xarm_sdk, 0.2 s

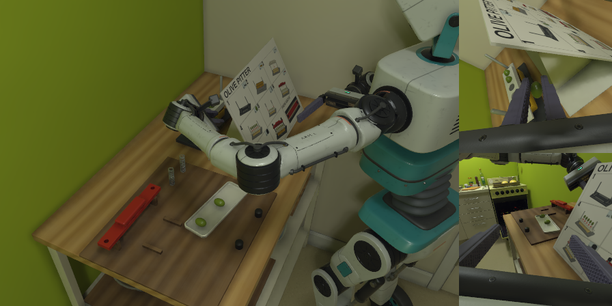R 275 145 156, -16 97 -16, 97 13 -21, 128. L 467 389 153, 43 -72 -55, -86 -13 -49, 21. Base. Camera -406 949 885, 63 -44 -64, -56 -83 2
right.set_servo_cartesian([274.6, 145.0, 156.3, -127.5, -74.7, 46.1])
right.set_gripper_position(850)
left.set_servo_cartesian([467.1, 388.5, 152.9, -138.4, -42.3, -112.2])
left.set_gripper_position(139)
base.move(0.0, 0.0, 0.0)

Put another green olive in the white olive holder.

right.set_servo_cartesian([274.7, 145.0, 156.4, -127.4, -74.7, 46.1])
left.set_servo_cartesian([501.0, 379.6, 168.4, -137.8, -55.2, -108.0])
left.set_gripper_position(133)
base.move(0.1, 0.0, 0.0)
